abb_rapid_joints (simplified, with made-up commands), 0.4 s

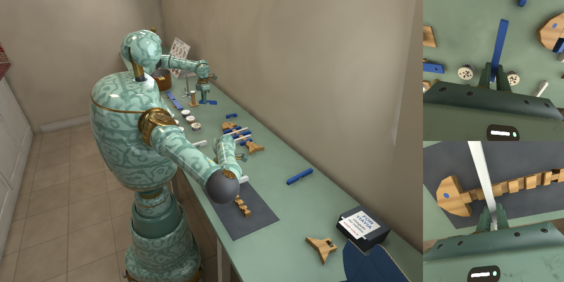R joints 74 76 -94 142 -142 95 39, 283 -288 60, 0 0 -100, 1 -100 0, 13. L joints 102 64 -102 102 -120 100 3, 465 361 140, 0 1 -100, -7 -100 -1, 13. Torso joints 356. Base. Camera -59 -975 829, 32 75 -57, 91 -41 -3
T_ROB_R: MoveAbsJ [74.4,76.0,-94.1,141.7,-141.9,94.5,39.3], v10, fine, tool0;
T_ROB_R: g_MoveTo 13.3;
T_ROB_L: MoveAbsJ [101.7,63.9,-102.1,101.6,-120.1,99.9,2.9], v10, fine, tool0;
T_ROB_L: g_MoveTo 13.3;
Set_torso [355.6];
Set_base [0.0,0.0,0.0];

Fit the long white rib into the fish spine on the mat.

T_ROB_R: MoveAbsJ [73.8,75.9,-94.3,141.3,-142.4,93.9,39.6], v10, fine, tool0;
T_ROB_R: g_MoveTo 0.0;
T_ROB_L: g_MoveTo 0.0;
Set_base [0.0,0.1,0.0];
